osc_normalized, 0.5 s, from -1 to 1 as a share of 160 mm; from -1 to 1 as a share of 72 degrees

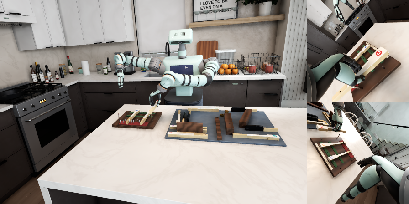R 408 -393 1121, 0 0 -100, 97 25 0, 81, tips 13 -10 103, 20 89 104, 5 90 105. L 547 -106 1024, -1 -1 -100, -2 100 -1, 8, tips 12 -29 104, 19 -49 105, 5 -49 105. Base. Camera 1674 245 1450, -90 -29 -33, -28 96 -8

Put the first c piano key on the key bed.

[0.000, 0.000, 0.000, 0.000, 0.000, 0.000, -1.00, 0.000, 0.000, 0.000, 0.000, 0.000, 0.000, 0.000, 0.000, 0.000, 0.009, -0.211, -0.233, 0.000, 0.000, 0.000, 1.00, -0.001, 0.006, 0.002, 0.002, 0.006, -0.001, 0.000, 0.000, 0.000, 0.000, 0.000, 0.000]
